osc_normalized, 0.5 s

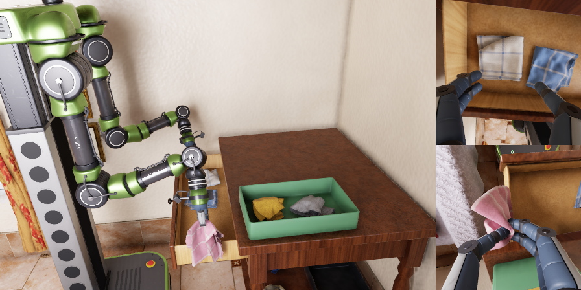R 419 -285 817, 6 12 -99, 8 99 13, 0, tips 0 -6 141, 12 7 144, -12 6 144. L 443 285 762, 21 -2 -98, -8 -100 0, 90, tips 0 54 146, 12 -53 147, -12 -52 147. Base. Camera 363 -1187 1542, 12 89 -43, 99 -16 -5

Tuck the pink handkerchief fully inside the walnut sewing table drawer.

[0.015, 0.149, 0.003, 0.019, -0.009, 0.000, 1.00, 0.000, 0.000, 0.000, 0.000, 0.000, 0.000, 0.000, 0.000, 0.000, 0.000, 0.000, 0.000, 0.000, 0.000, 0.000, -0.42, 0.000, 0.000, 0.000, 0.000, 0.000, 0.000, 0.000, 0.000, 0.000, 0.000, 0.000, 0.000]
